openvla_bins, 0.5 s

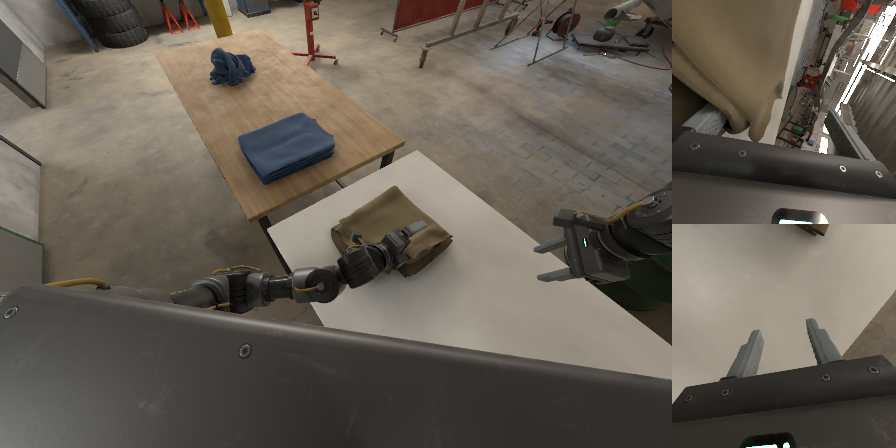R 451 85 485, -6 43 90, 27 -86 43, 55. L 205 44 624, 76 -25 60, 31 -67 -67, 110. Base. Head 8 58. Camera 658, 0 -53 -85

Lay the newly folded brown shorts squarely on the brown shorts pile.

128 128 128 128 128 128 127 142 113 123 128 128 128 255 128 128 128 128 128
